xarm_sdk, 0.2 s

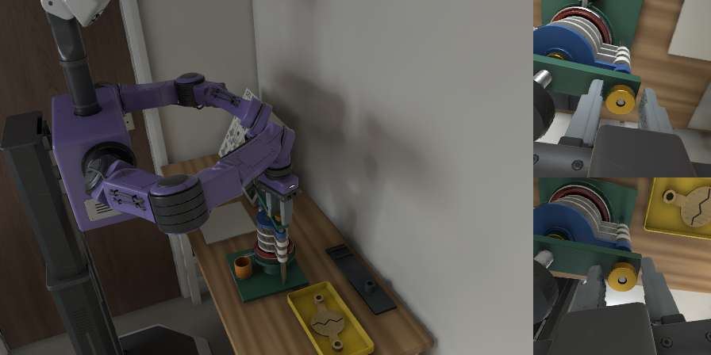R 439 -303 247, 0 0 -100, 33 -94 0, 39. L 447 -146 247, 0 0 -100, 2 100 0, 39. Base. Camera 94 -1236 974, 27 81 -52, 93 -36 -6
right.set_servo_cartesian([438.6, -303.4, 247.3, -179.8, 0.1, 19.1])
right.set_gripper_position(352)
left.set_servo_cartesian([447.0, -146.4, 247.2, -179.9, -0.1, 179.1])
left.set_gripper_position(353)
base.move(0.0, 0.0, 0.0)

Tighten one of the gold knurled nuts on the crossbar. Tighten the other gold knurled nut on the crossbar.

right.set_servo_cartesian([438.8, -303.3, 247.3, -179.8, 0.0, 54.6])
left.set_servo_cartesian([447.2, -146.7, 247.2, -179.9, -0.1, 214.6])
